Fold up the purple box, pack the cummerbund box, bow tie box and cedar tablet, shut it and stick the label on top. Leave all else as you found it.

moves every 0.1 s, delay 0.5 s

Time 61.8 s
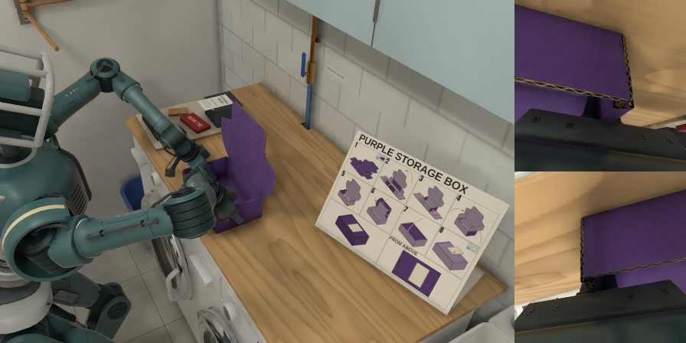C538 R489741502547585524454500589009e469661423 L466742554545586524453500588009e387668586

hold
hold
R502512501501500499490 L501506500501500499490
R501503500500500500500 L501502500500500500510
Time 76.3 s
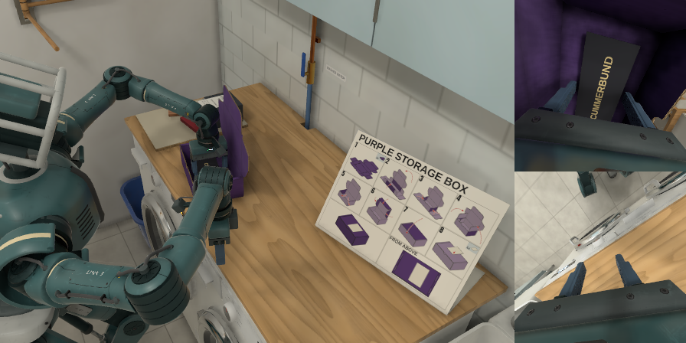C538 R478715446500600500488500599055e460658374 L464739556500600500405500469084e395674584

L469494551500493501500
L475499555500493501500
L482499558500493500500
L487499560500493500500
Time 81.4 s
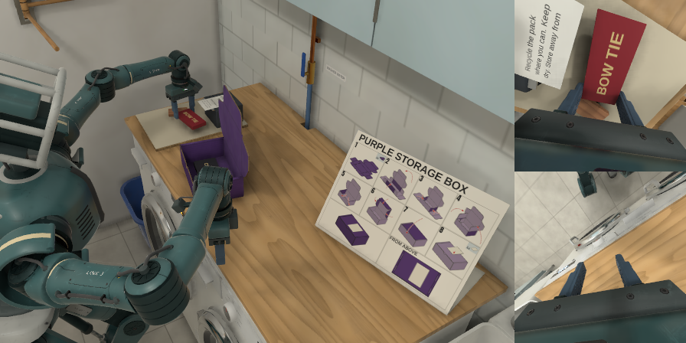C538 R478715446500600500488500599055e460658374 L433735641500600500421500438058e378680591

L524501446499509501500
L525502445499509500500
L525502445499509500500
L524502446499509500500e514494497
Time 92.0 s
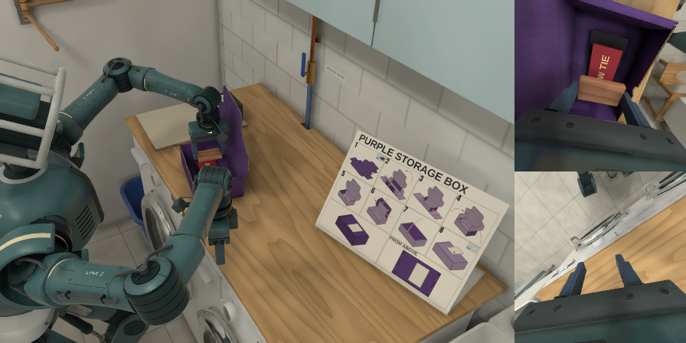C538 R478715446500600500488500599055e460658374 L464722556495599516405500470074e399665580

hold
hold
hold
hold
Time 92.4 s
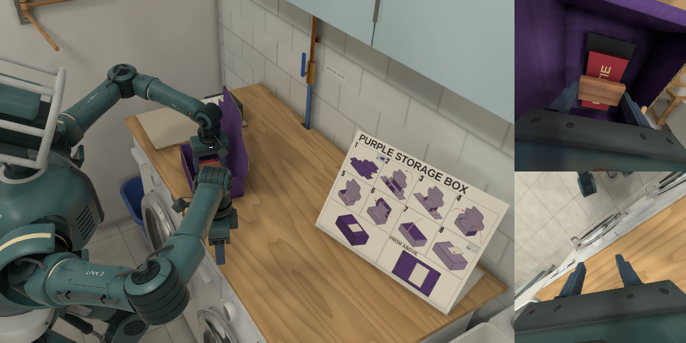C538 R478715446500600500488500599055e460658374 L464735556495599516405500470074e400670581

hold
R504496519503511504475 L500481500
R509492540506522509500 L500462501500500500460
R513490555508529513500 L500448503500499499460e493478498
R515489560509532514500 L498445505499499500460e491477498
R515488562510534514500 L494442509498500499460e488479500
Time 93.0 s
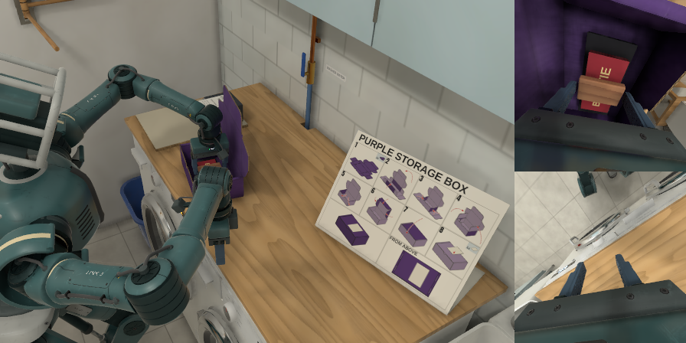C538 R478715446500600500488500599055e460658374 L464736556495599516405500470084e400671581

R516487563510535514500 L490444515496500499467e482484504
R517487564510535514500 L484448521495500499500e477488507
R518487564510534514500 L479452524494500499500e474493509
R518487563510534514500 L472457526493500498500e468493510
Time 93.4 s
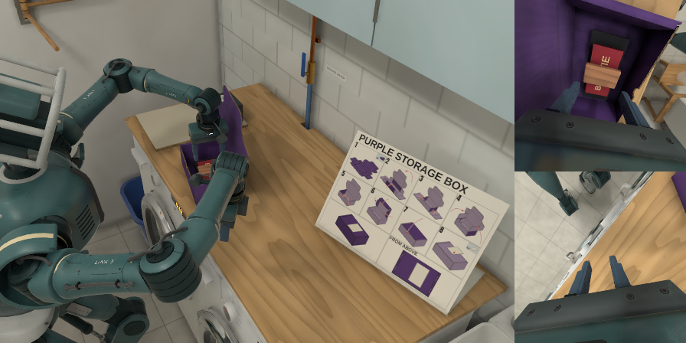C538 R482712463488599510521493598030e464658384 L464720557495599516405500469067e399666580

R517487561509534513500 L469462528492500498500e465492509
R515488552508529511500 L474467533491500498500e469492506
R513491541507522508500 L486474537492500498500e482493502
R509496523504513505500 L511489538494500498500e505494496
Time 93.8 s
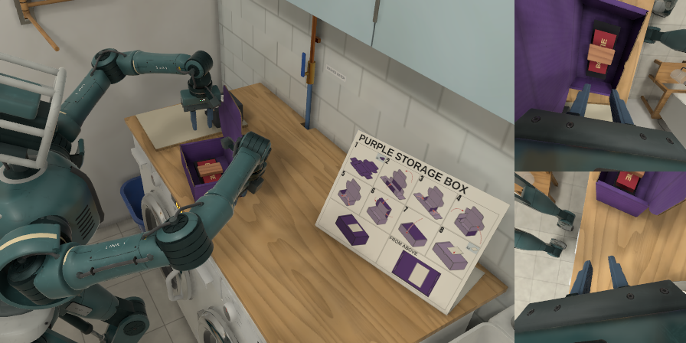C538 R489706489478592532566490574030e468659403 L458697563497599510405500469031e392659582

L534503536
L546512533499500500500
R501500499 L547514529
L541513525
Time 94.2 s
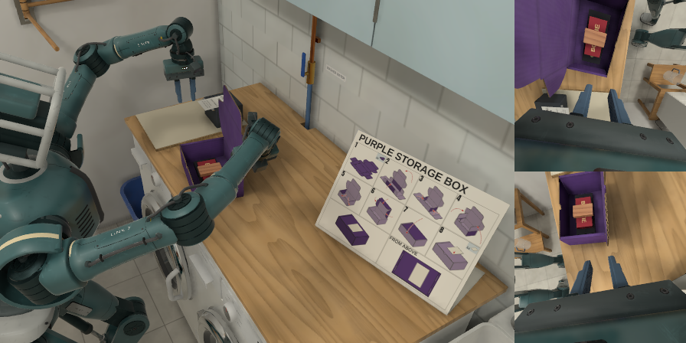C538 R495701513481584551593498538030e467662419 L447682576501600498405500469030e378656585

L534510520
L521507511
L509504504
hold
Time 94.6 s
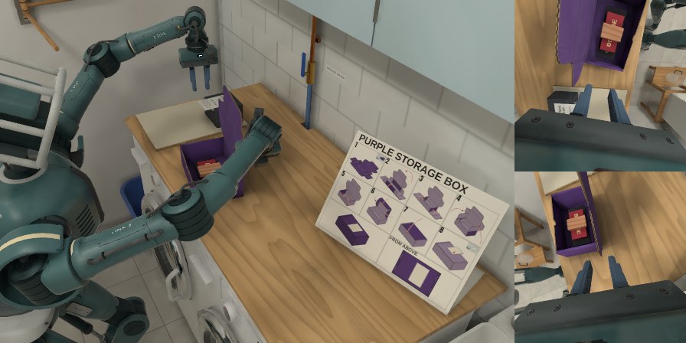C538 R496700516482582554595501531030e467662424 L460682591502600493405499469030e387654581

hold
hold
hold
hold
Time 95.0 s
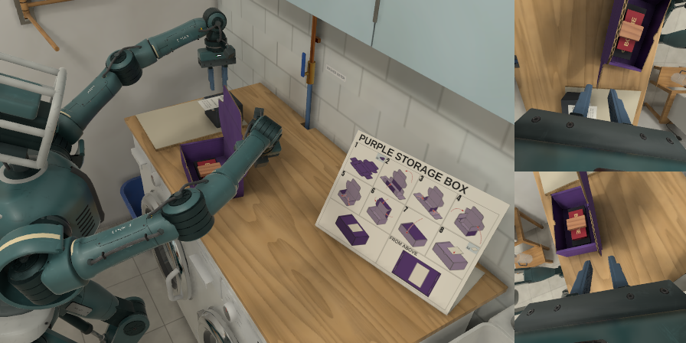C538 R497700516482582554595500531030e467662424 L471686598502600493405499469030e405655572

L501500499
hold
hold
hold
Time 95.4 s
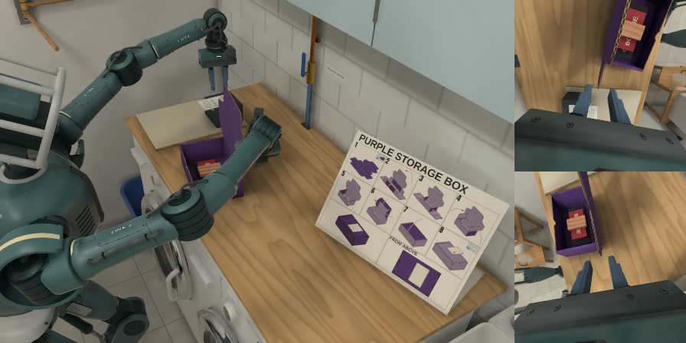C538 R496700517482582554595500531030e467662424 L471686598502600494405500469030e405655572

R498509506500501500496 L500512499500500500496
R496518512 L500523498
R494525516 L500531498
R494526516 L501530498499501499500
R495522514501500499500 L501526497
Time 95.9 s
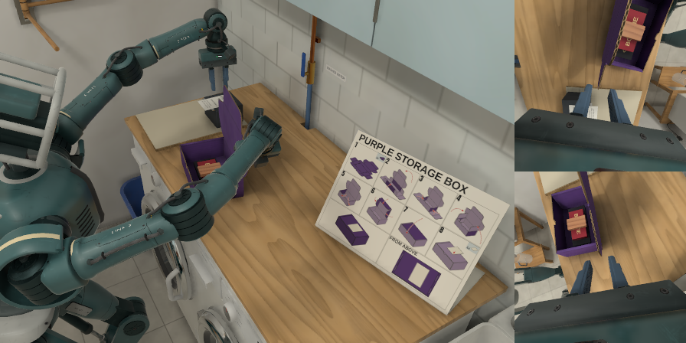C538 R496700516482582554595500531030e467662424 L471686598502600494405500469030e406655572

R496516511501500499474 L500519498500500499474
R498508505 L500510499
R499503501 L500503500500500500500
hold
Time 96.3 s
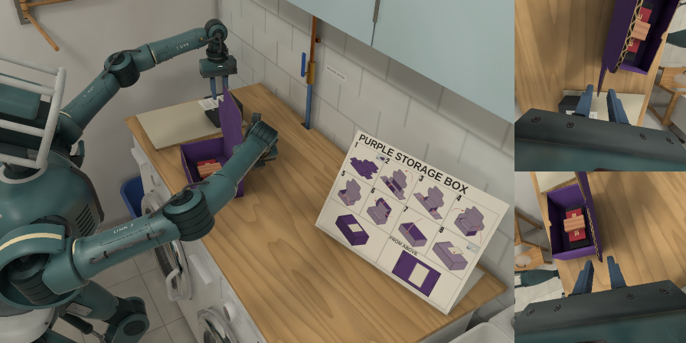C538 R495708521483582554595500530026e467665426 L472696597502600494405500469026e402659576

hold
hold
hold
Re501504499
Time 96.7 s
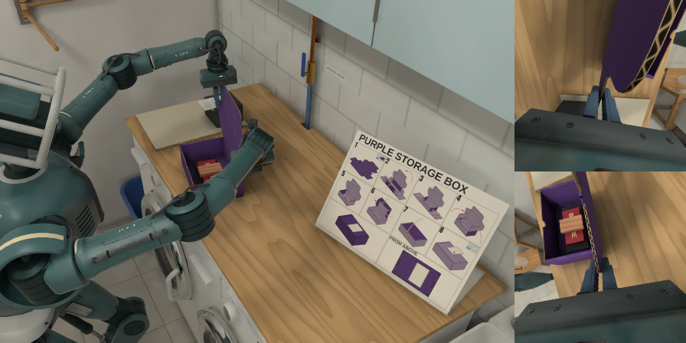C538 R493714525483582555595499530004e467669429 L472702597503600494405501470004e399662579

Re503512499
Re504518499
Re504522500
Re503521501
Re502519502
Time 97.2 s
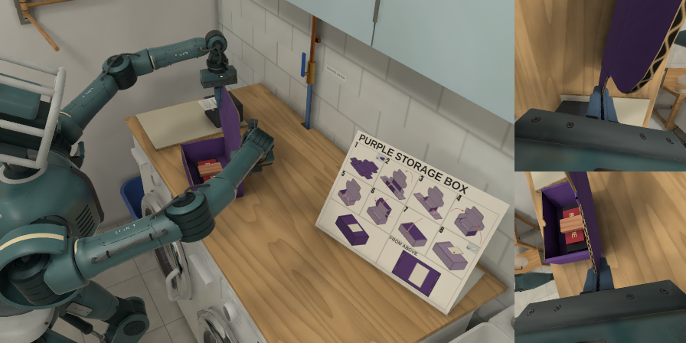C538 R493714525483582555595500530002e467669429 L472702597503600494405501470002e399662579

Re501521504
Re500522504
R499501500500505500500 L498500499500495501500e498497500
R496500500500513500500e504509487 L496501498500487501500e498496502
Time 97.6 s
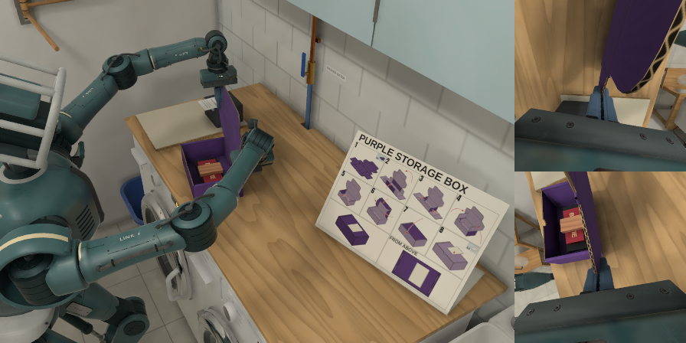C538 R493714525483582555595500530002e468675429 L472702597503600494405501470002e399662579

R491500499500522500500 L493501496500478500500e487497507
R487501500500530500500 L490501494500470500500e483499510
R486501502500535500500 L490501492500465501500e482497508
R485500504500537500500 L490501491499462501500e484496506
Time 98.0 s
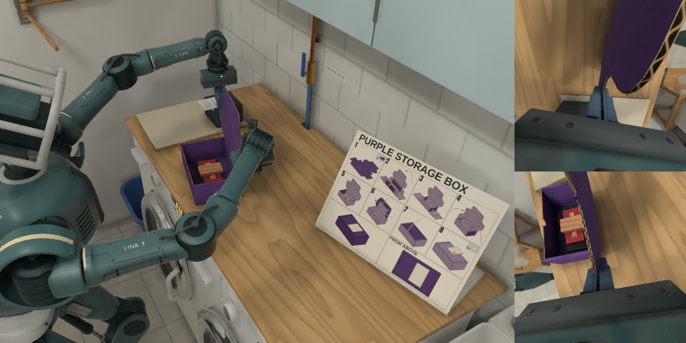C538 R493714525483582555596500530002e468684430 L472702596503600494405501470002e399662579

R485501506500537501500 L492501489499461501500e487497505
R485501508500538501500 L493501488500461501500e489498504
R486501509500538501500e491487532 L495501487500461501500e492497502
R488501511500538501500 L496501487499461501500e495496501
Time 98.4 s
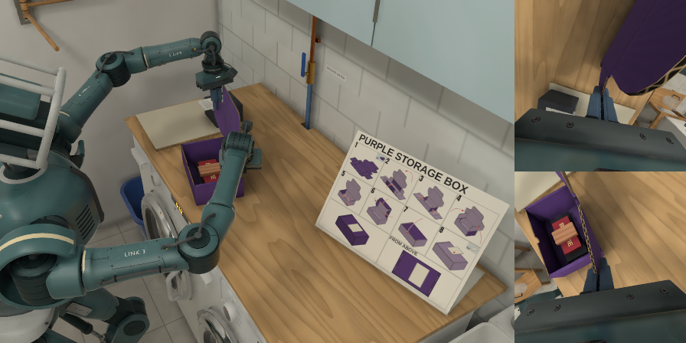C538 R489714524504582557600499494002e470685422 L469702595506600495421502439002e394661581

R490501512500537501500 L498501487499462501500e498495499
R492502513499536501500 L500501488499464501500
R493503511500531500500 L499502489500469499500
R493505508502525496500 L497504490500475495500
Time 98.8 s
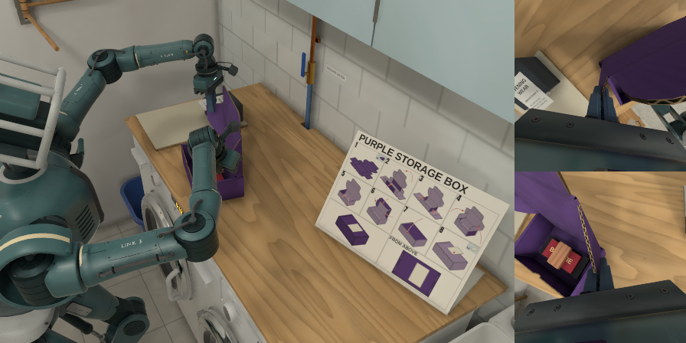C538 R484714526534581547582499443002e470678424 L466702590508600498465501406002e388660584

R492508505504517491500 L492507492502483489500
R491511501506509485500 L487511494503491484500
R490514498507503480500 L483515495505497479500
R490517496507499476500 L481519496507501476500
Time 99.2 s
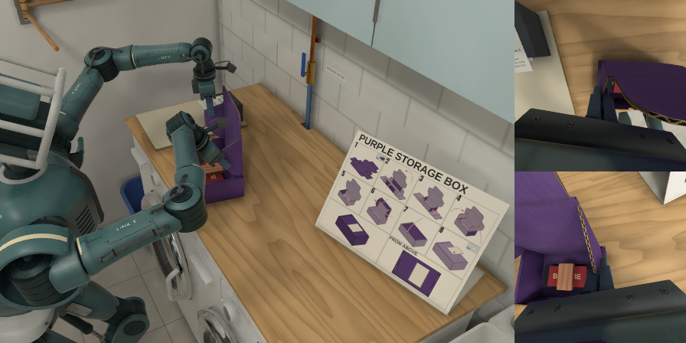C538 R480714531554581524542500409002e462674442 L465702585508600502517500402002e386658584

R492518496506496475500 L481522497509504476500
R493518496505495475500 L483523498510505477500
R495514497503496482500 L488518498507505483500
R497508499501497492500 L494510499504503493500
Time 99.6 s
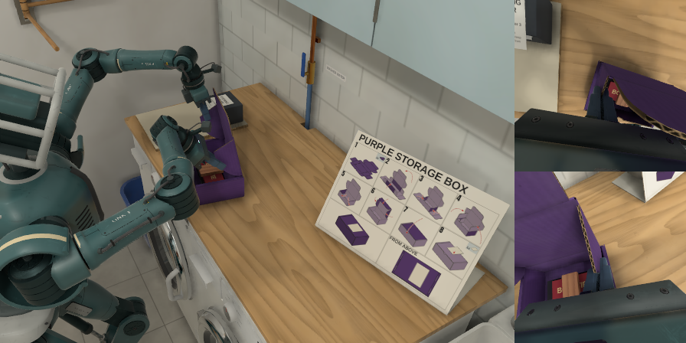C538 R477716532569571517523501403002e457674451 L462704582523597508537499407002e375661587

hold
R499502500
hold
L500500500500500500500
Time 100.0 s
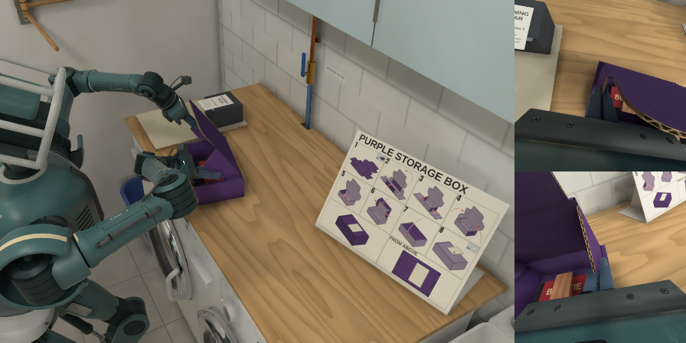C538 R474723531590534527529500404002e455676453 L454712580560577519532499405002e352678592

hold
hold
hold
L500500500500500500500
hold
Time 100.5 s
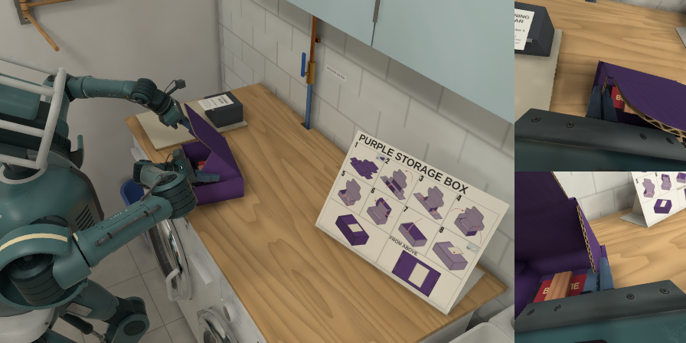C538 R473724530591530528530499405002e455677454 L453713580564575520530500405002e347682591

hold
hold
hold
L501500500500500500518
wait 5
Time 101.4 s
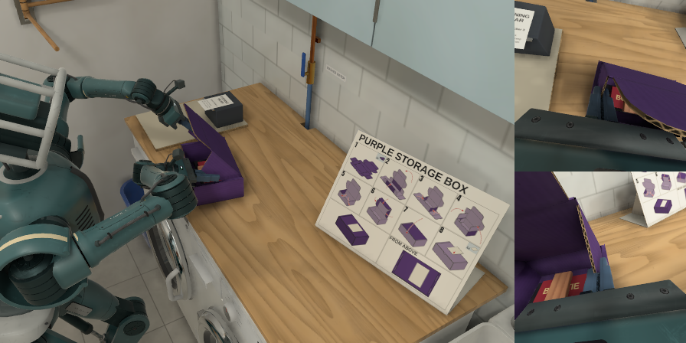C538 R473724530591530528530499405002e455677454 L453713580564575520531499405002e346683591

L493493499500500501500
L482480495500501502500
L473467491
L468458489501502502500
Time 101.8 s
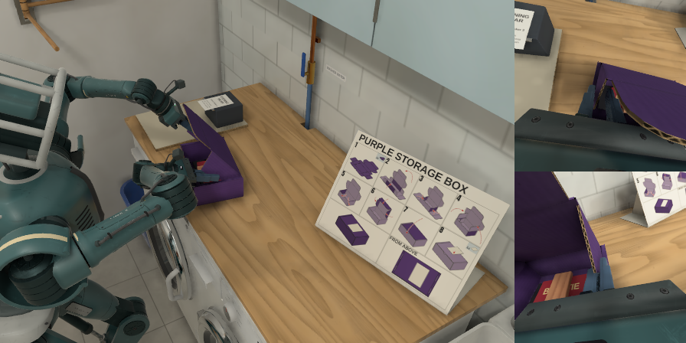C538 R473724530591530529530500405002e455677454 L453713580564575520531499405020e346682591

L474457487503509506538
L489460485507520514500
L505465484509528520500
L514471485510531522500e542450499
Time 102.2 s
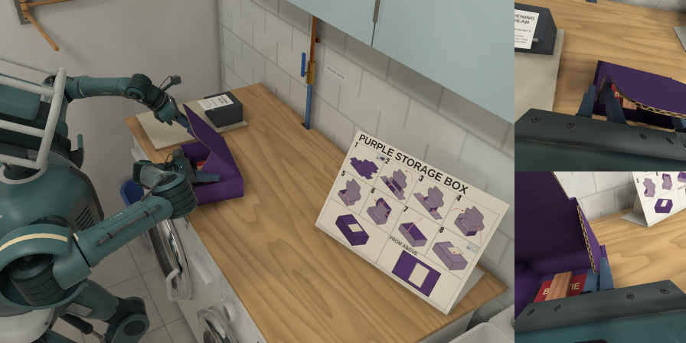C538 R473724530591530529530500405002e455677454 L448708578563575520530500405020e345683591

L517477486510532521500e542452494
L518480487510532520500
L520485487509533519500
L521491486508534517500
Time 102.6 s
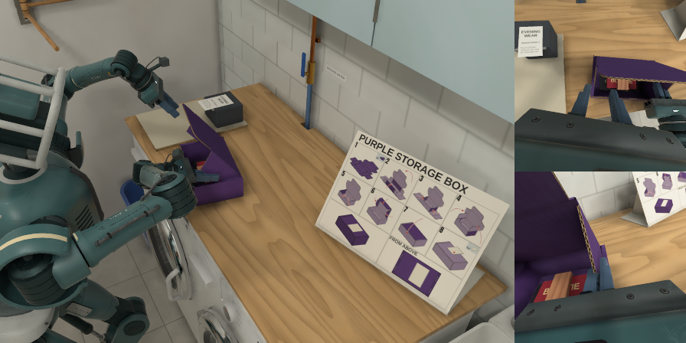C538 R473724530591530529530500405002e455677454 L440691573555582514511509401038e345681591

L523498484506536515500
L524504482504537513500
L524507482503536512500e538489483
L523508483502535511500e535492482
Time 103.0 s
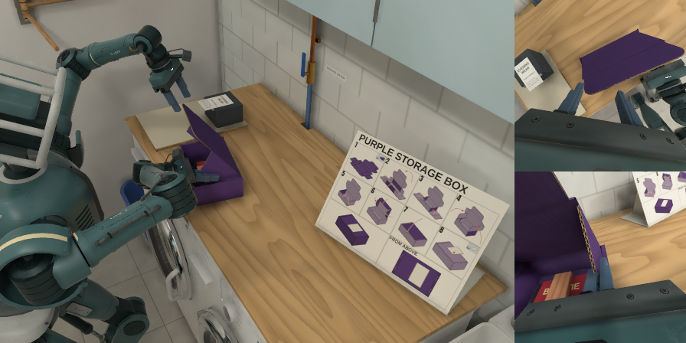C538 R473724530591530529530500405002e455677454 L447681567532595506462518409058e363661589

L518510487501527508500e527496486
L509512494
L500512499500503500500
L492512499
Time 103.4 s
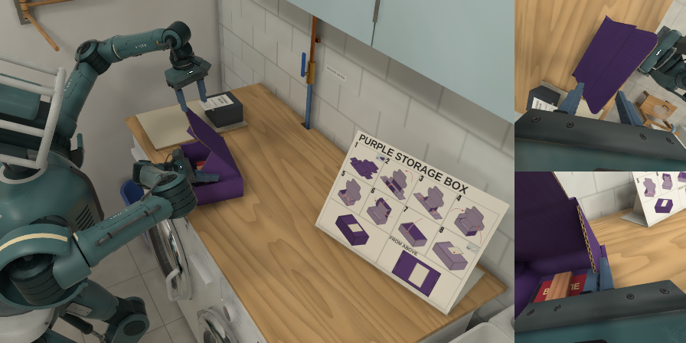C538 R473724530591530529531500405002e455677454 L457681560513599502419511443058e381652583

L489514497500500500500
L489517497
L492521497
L495525499
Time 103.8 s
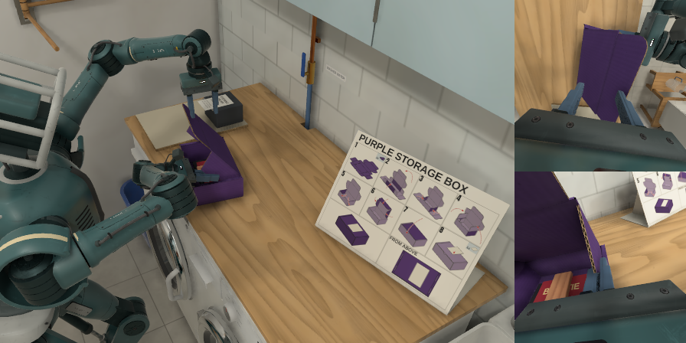C538 R473724530591530529531500405002e455677454 L463685556503600501405503470058e392651578

L500526500
L504524502
L507522502
L509520502
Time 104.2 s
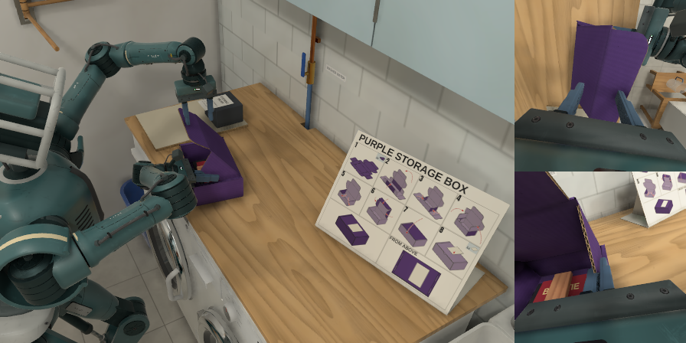C538 R473724530591529529531499405002e454677454 L458690554503600501405503470058e389653580

L509517503500500499496
L509515503
L510512503501499496492
L510510502502499493500
